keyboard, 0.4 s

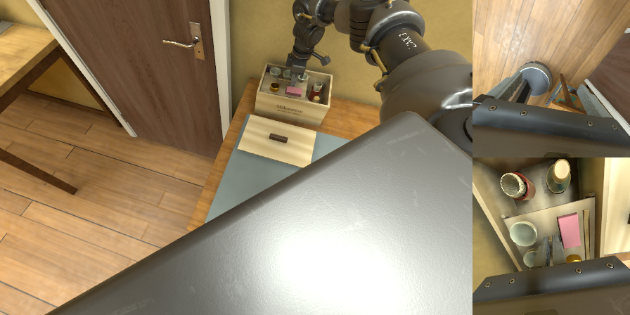R 226 623 667, 0 100 0, -26 0 -96, 7. L -502 423 64, 0 100 0, 5 0 100, 110. Base. Head -30 62. Camera 740, 0 88 47, 100 0 0

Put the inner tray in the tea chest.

R> f10 w1 x7
